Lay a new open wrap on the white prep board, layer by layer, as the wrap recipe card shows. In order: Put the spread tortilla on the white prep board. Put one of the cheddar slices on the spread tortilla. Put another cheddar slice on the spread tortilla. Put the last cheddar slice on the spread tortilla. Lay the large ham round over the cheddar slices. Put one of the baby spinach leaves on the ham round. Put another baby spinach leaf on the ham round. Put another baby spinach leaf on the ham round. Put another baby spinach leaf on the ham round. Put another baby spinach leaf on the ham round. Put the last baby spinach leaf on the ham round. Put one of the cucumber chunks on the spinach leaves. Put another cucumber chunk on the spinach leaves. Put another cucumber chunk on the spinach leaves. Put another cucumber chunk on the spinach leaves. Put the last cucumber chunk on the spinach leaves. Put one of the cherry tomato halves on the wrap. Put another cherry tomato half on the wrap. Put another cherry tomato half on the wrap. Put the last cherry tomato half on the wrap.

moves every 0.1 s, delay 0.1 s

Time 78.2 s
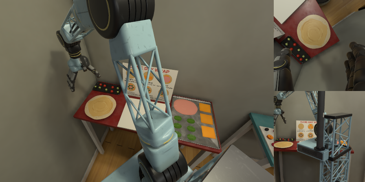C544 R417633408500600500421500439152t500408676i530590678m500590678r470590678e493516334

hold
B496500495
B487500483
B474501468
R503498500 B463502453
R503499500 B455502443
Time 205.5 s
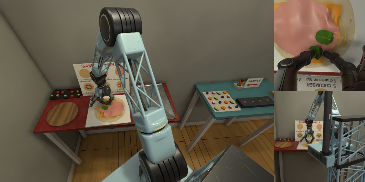C544 R439697417502600500400502491021t500476676i530619661m500521678r470620661e488537365

R500497500r500503497
R500487500
R502477500r500503497
R512480501500499498500r500503497
R520491502500499496500r500503497
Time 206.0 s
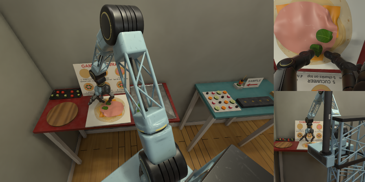C544 R440692417502600500400502491024t500475676i530625657m500523678r470617663e490534363

R516504501500500496500r500504496
R506510500
R500515500r500506495
R500517500
R500516500
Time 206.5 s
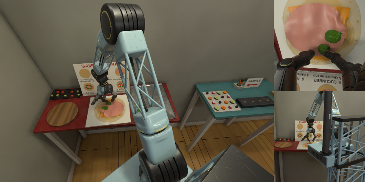C544 R445693418506600500401506491024t500475676i530625657m500523678r470616665e489534363

R500512500r500505496
R500506500r500505496
Rr500505496
Rm500500501r500504496
Rr500503497
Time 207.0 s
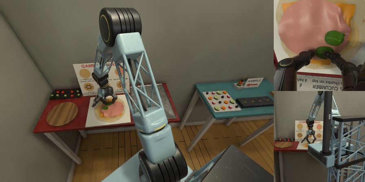C544 R445698417506600500401506491024t500475676i530625657m500522677r470622660e488537365

R501499499
R506488498
R513478496t500498500m500502500
R528479490500499501500
R542488485
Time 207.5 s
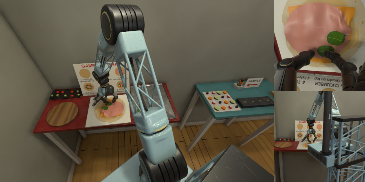C544 R448694417506600501401506491024t500475676i530625657m500523678r470624657e491533362

R549495484
R550496483499499500500
R550496483499498500500
R551496483
R551497483500499500500
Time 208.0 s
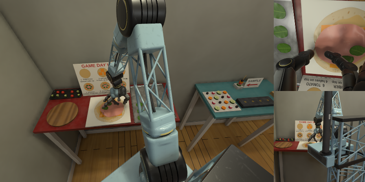C544 R473689408505600501401505488027t500474676i530625657m500524678r470625657e505524355

R550497482500499500500
R550497482499499500500
R550497483499499500500
R550498484500499501500
R550500483500499500500
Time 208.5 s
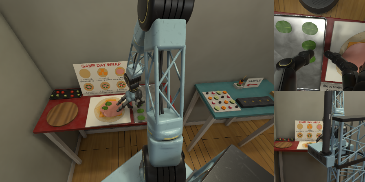C544 R500688399504600501401504486027t500474676i530625657m500524678r470625657e520517347

R550504483500499500500
R548509483
R540510486
R530509490
R516506494499500499500
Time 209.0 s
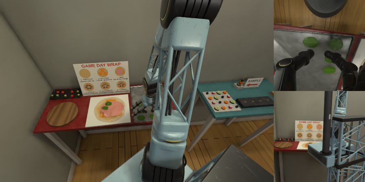C544 R525691390502600501401502484027t500474676i530625657m500524678r470625657e533516343

hold
hold
hold
R501508500
R501516501500501500500
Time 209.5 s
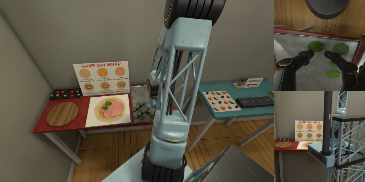C544 R529692389503600500401503484027t500473676i530625657m500524678r470625657e535516344

R500518501
R500516500
R500514499
R500512500t500502500m500498500
R501507500t500503499i500499501m500496499r500499501
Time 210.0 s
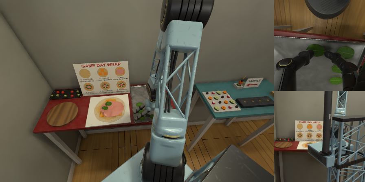C544 R530701389503600500401503485027t500473676i530625657m500524678r470625657e533521353

R503502500t500506498i500494505m500492498r500494505
R503502500t500508498i500493506m500490497r500493506
R503502501t500507498i500492506m500490497r500492506
R502501500t500506499i500492506r500492506
R502501500t500505499i500492506m500495499r500492506
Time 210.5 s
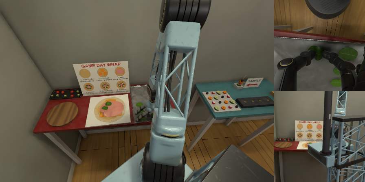C544 R531702389503600500401503485011t500480674i530618662m500514675r470618662e533522355

R502501500t500504499i500492505r500492505
R502501500t500504500i500492505m500497500r500492505
Ri500492505m500497500r500492505
R501500500t500503500i500492505r500492505
Rt500504499i500492505m500497499r500492505
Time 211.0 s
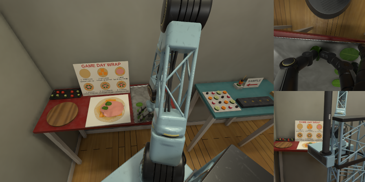C544 R532702389503600500401503485001t500485674i530608669m500509675r470606671e534523355

Rt500504499i500492505m500496499r500494503
Ri500492504
Ri500494503
Rt500504499i500494503r500497501
R500500500i500493504m500495498
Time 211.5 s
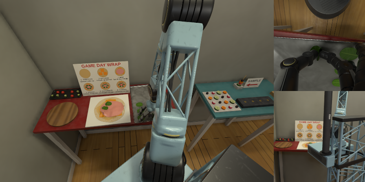C544 R532702389502600500401502486001t500485674i530604672m500509675r470597675e535523355

R500499500t500505499
R500497499i500494503
R498486499
R493474498m500494498
R484468497t500504499i500497501m500495499
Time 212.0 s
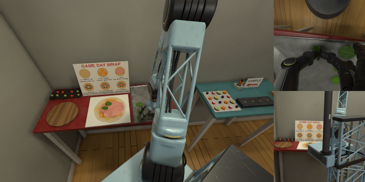C544 R531698389503600500401503485000t500486675i530598675m500510675r470595676e535521351

R478471497t500503499i500497501m500496499
R484483498500500500500t500504499m500495499
R495494499t500505498m500493498
R500500500m500494498
Rt500503499i500501499m500498499r500501499
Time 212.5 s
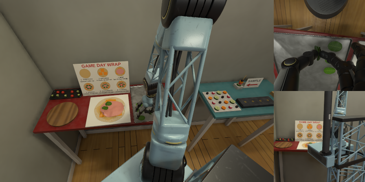C544 R524688388503600501401503485000t500486675i530595676m500509676r470595676e532514339

Rt500502500i500506497m500499500r500506497
Ri500509496r500509496
Ri500509496r500509496
Rt500503499i500506497r500506497
R490500501i500504498m500497499r500504498
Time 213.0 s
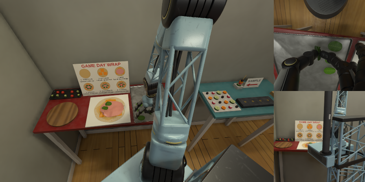C544 R524688388503600500401503485001t500486675i530604672m500510677r470604672e532514340

R473500502500501500500
R457500504i500502499
R447499505500501500500
R444499505t500504499i500498501m500496499r500499500
R444499504500501501500t500505498i500497502m500494498r500498501
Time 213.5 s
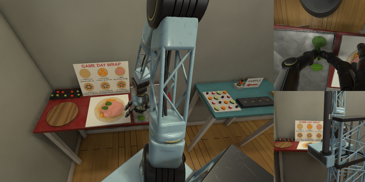C544 R505688390503600500401503487001t500486675i530607670m500510677r470607670e524515342

R444499505i500495503m500493498r500496502
R444500504500501501500t500506498i500495503m500492497r500493503
R443500505t500507497i500496502m500491496r500493503
R443500505500501501500i500497501m500491496r500493503
R444500504500501501500i500497501
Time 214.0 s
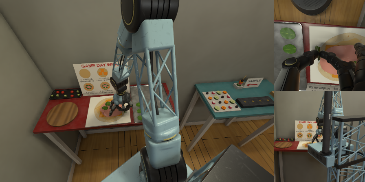C544 R475688392503600500401503488000t500486676i530601674m500510677r470599674e509518345

R445499505500501501500t500507497i500496502r500497502
R448501504500501501500i500496502
R454506503t500506498m500493497
R462511501t500507498i500498501m500491497
R470515499t500507497m500491496r500499500
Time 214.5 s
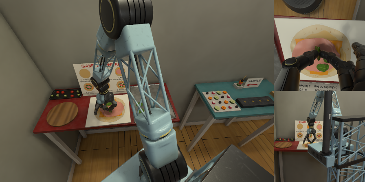C544 R447689394503600500401503490000t500486676i530596676m500510677r470595676e494523350

R482516498m500492497
R496513499t500506497i500499500
R504508500t500504498i500502499m500494498r500503499
Rt500498499i500514492m500502499r500514493
Rt500492500i500522487m500510501r500519489
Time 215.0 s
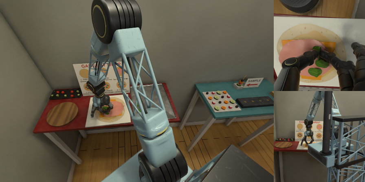C544 R442696393502600500401502490000t500486676i530596676m500510677r470596676e487528354

Rt500490500i500521486m500512501r500521487
Rt500491501i500515489m500510502r500518487
Ri500510492r500512491
Rm500502500
Ri500504497
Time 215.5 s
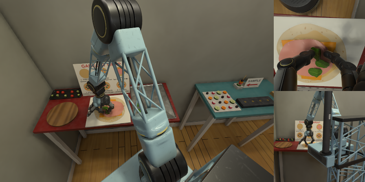C544 R442696393502600500401502490022t500476676i530622659m500522678r470623659e487528354

R500493500
R500481500
R507477501500500499500
R518485501500500497500
R519498502500501496500
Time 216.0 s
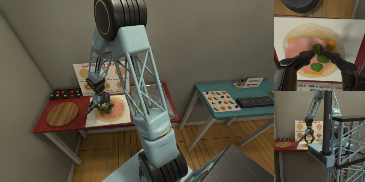C544 R444689394503600500401503490023t500476676i530625657m500522678r470625657e490525351

R510507501
R502513500
R500517500
R500517500
R500516500
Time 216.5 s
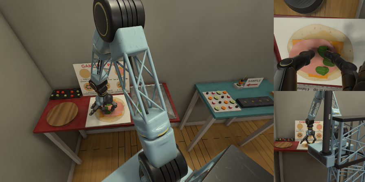C544 R448694394506600500401506491023t500476676i530625657m500522678r470625657e489526352

R501511500
R501505500
hold
hold
Rm500501501
hold
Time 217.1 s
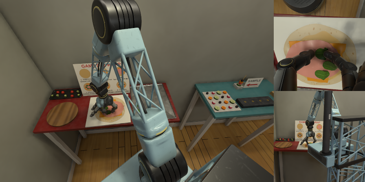C544 R448698394506600500401506491023t500476676i530625657m500522678r470625657e487529354

hold
R505491499500499500500
R512478498t500499500m500502501
R528476496500497500500t500497500m500503500
R544485493500495500500m500502500
R554493492500494501500t500498500
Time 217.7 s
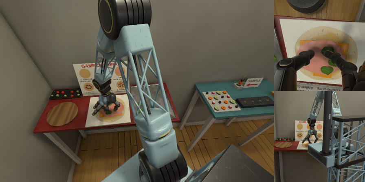C544 R457690393506600501401506487027t500474676i530625657m500524679r470625657e493523350

R556494492499494501500
R556494491499494501500
R556497491499495501500
R556501492500496500500
R556505492500497500500
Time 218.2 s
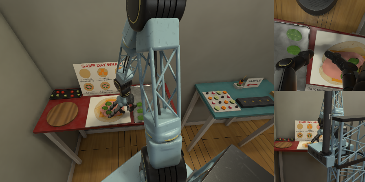C544 R487688388503600501403503477028t500473676i530625657m500525678r470625657e512516344

R548509492
R539510494500499499500
R524508497
hold
hold
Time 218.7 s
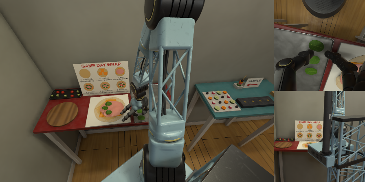C544 R507692386503600501403503474028t500473676i530625657m500525678r470625657e522516344

hold
R500508499
R501516499
R501519500499501500500
R500516500
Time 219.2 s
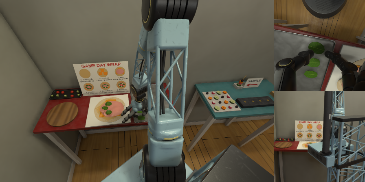C544 R507697385503600501403503474028t500473676i530625657m500525678r470625657e521518347

R501514500
R500512500t500502500m500497500
R501507500t500503499i500499501m500496498r500499501
R502503500t500505498i500495504m500492498r500496503
R503503501t500507498i500493506m500489497r500493506
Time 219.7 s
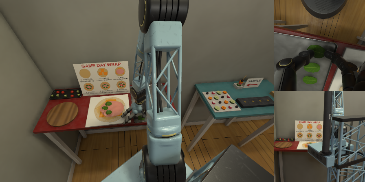C544 R507702386503600500403503475024t500475676i530625657m500522677r470624657e518522354

R503502501t500506498i500493506r500493506
R502501500t500506499i500492506m500494498r500492506
R502501500t500505499i500492506m500496499r500492506
R503501500i500492506m500496499r500492506
Rt500503500i500492505r500492505
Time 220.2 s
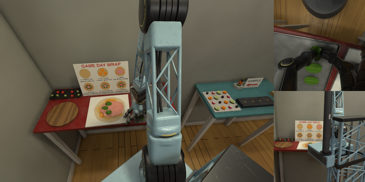C544 R508702386503600500403503475006t500482673i530613667m500511674r470613666e518522355

R502500500t500503500i500492505m500497500r500492505
Rt500503500i500493504
R500501500500500500500t500503500i500493504m500497500r500492505
R500501500t500503500r500492505
Ri500496502m500496499r500492505
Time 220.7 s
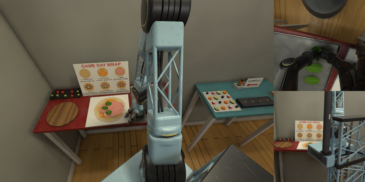C544 R509702386502600501403502475001t500484674i530601674m500509675r470609669e520522355

Rt500504499i500497501
R501501500
R501500500t500505499i500497501m500495499
R501499500i500497501
R500497499
R497486499t500505499m500494498
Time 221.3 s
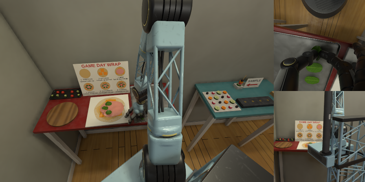C544 R509702386502600501403502475000t500485675i530596676m500509676r470607671e521522354

R493474498t500506498r500496502
R485468496r500497501
R479471494m500493497
R484483496r500497501
R494494499r500496502
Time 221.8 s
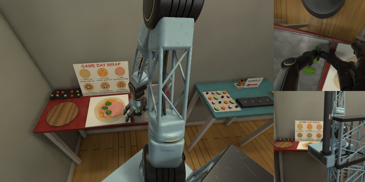C544 R503690384503600501403503475000t500485675i530595676m500509676r470600674e521515342

Rr500495502
hold
hold
R487500512500502501500
R472500525500503502500
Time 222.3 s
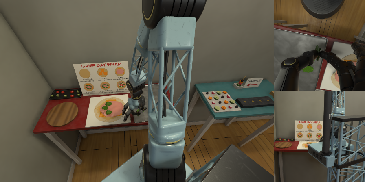C544 R502688384503600501403503475000t500485675i530595676m500509676r470594676e521514340

R462501534499504502500
R459501537499505502500
R458500538500505502500
R457500537500505503500
R457500537500505503500
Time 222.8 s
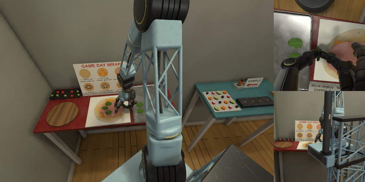C544 R482688401500600499402500483000t500485675i530595676m500509676r470594676e515520351

R458501536501505503500
R460505530501504502500
R464508521
R469513510500501501500
R475516502
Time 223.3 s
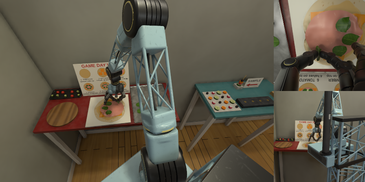C544 R461690418497600499401497490000t500485675i530595676m500509676r470594676e506529363

R488515499501500501500
R501511500
R506506499t500502499i500508496m500498499r500508496
R503502500t500495500i500520489m500507501r500520489
Rt500491501i500522487m500513502r500519489
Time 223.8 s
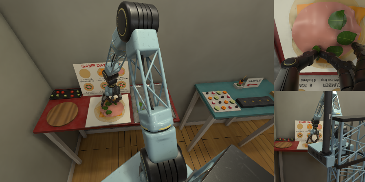C544 R455697418496600499401496491000t500485675i530596675m500509676r470596676e502534367

Rt500490501i500519487m500513502r500520487
Ri500513490m500508501r500514489
Rt500497500
Rt500499500
R500498500
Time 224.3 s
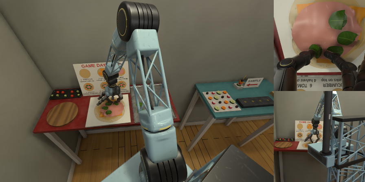C544 R455697418496600499401496490023t500476676i530624658m500522678r470623658e502534367

R500487500
R502476500500500499500
R512479500501500494500
R520491502501500490500
R514504502500500492500
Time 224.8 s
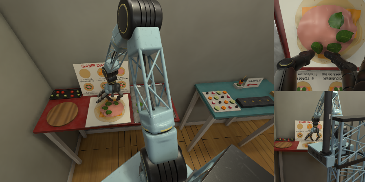C544 R457690419499600500400499490024t500476676i530625657m500523678r470625657e502530362

R506511501
R501515500
R500517500
R500516499
R500512500
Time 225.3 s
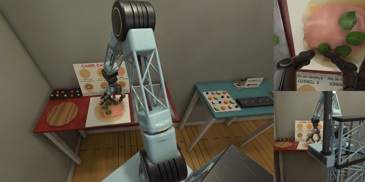C544 R461695419506600500401506491024t500476676i530625657m500523678r470625657e498532364

R500506499
hold
hold
R500501500
hold
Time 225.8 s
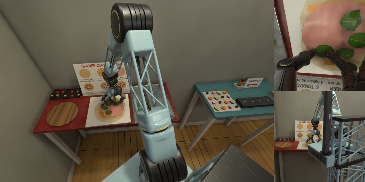C544 R461698419506600500401506491023t500476676i530625657m500522678r470625657e497534366

Rm500501501
Rm500501501
R502494499
R505483498500499500500m500501501
R511478495500495500500t500498500m500503500
R517483493500489500500m500502500
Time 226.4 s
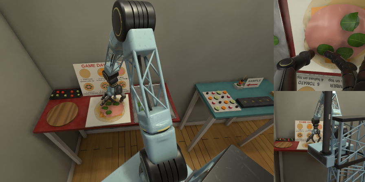C544 R463694418506600500401506489024t500476676i530625657m500523678r470625657e499532364

R522491491500484500500t500498500
R525494490499483501500
R527495488499483501500
R527496489499483501500
R527497489499483500500
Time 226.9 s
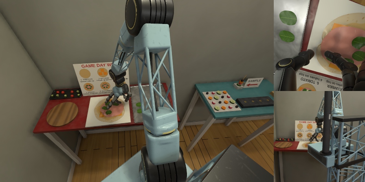C544 R475689413504600502408504460028t500474676i530625657m500525678r470625657e510525358

R527497489500484500500
R527498488500484501500
R527500488499483501500
R530502488499486500500
R535506486499491500500
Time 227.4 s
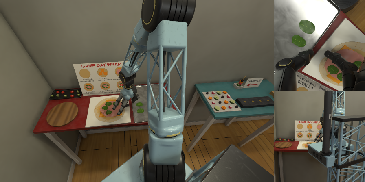C544 R490688407502600502425503434028t500473676i530625657m500525678r470625657e522522354

R536508484
R532509486500499500500
R521507491
R508503496
hold
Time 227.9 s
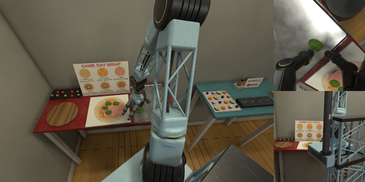C544 R505692400502600502429503429028t500473676i530625657m500525678r470625657e530521352

hold
R502508500500499500500
R504516500500497500500
R504519500500497500500
R502517499
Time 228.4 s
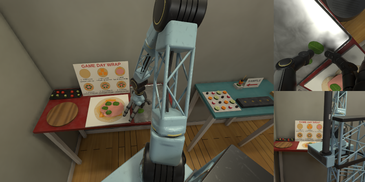C544 R506697400502600502431503428028t500473676i530625657m500525678r470625657e530522355

R501514499
R501512500t500502500m500498500
R501507501m500496499r500499501
R501503501t500505498i500497503m500492498r500495505
R502503502t500507498i500492507m500489497r500493506
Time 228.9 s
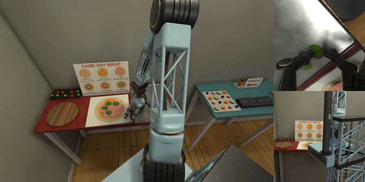C544 R506702400502600502431503427025t500474676i530625657m500523677r470624657e528526360

R502502502t500504499i500491507m500494499r500493506
R501502501500499500500t500506499i500491507m500493498r500492506
R502502501t500505499i500492506m500495499r500492506
R502501502t500505499i500492505m500495499r500492506
Rt500505499i500492505m500496499r500492505
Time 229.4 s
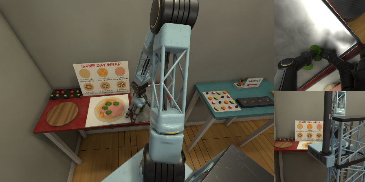C544 R508702402502600503432503427007t500481674i530612667m500511675r470613666e528526361

R501501501i500493504r500492505
Rt500504500i500492505m500497499
Ri500492505m500497500r500492505
Rt500503500i500492505r500492505
Ri500493504m500496499r500492505
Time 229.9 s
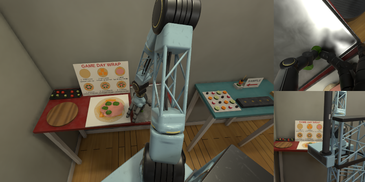C544 R508702402501600502432502427001t500485674i530607670m500509675r470609669e530527361

Rt500504499i500494503m500496499
R501501501
Ri500494503m500495499r500494503
R501500501t500505499i500493504r500495503
R501497500i500492504r500494503
R499486498m500495498r500493504
